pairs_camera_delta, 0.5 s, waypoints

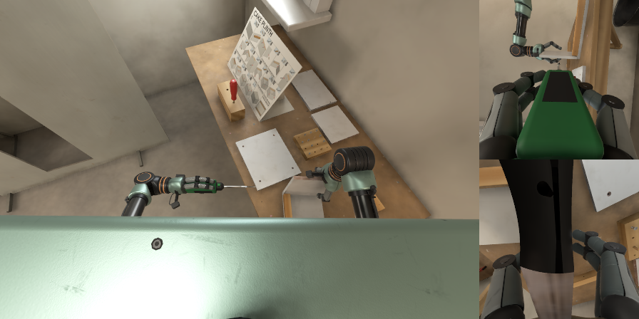R 285 99 715, -1 41 91, 3 -91 41, 39, tips 0 -29 145, 12 28 147, -12 28 146. L -102 99 714, 100 4 -1, 0 42 91, 35, tips 0 26 145, 12 -26 146, -12 -26 146. Base. Camera 786, 0 -43 -90

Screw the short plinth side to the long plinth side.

R: position x=+0 y=+4 z=+2 rotation rx=-0.7 ry=+0.2 rz=+0.0 grip=+1 thumb thumb_x=+0 thumb_y=+0 thumb_z=+0 index index_x=+0 index_y=+1 index_z=+0 middle middle_x=+0 middle_y=+0 middle_z=+0 | L: position x=+1 y=-2 z=+0 rotation rx=-0.1 ry=-0.2 rz=+0.1 grip=-15 thumb thumb_x=+0 thumb_y=-42 thumb_z=-23 index index_x=+0 index_y=+30 index_z=-12 middle middle_x=+0 middle_y=+38 middle_z=-20 | base forward=+0 left=+0 turn_left=+0.0
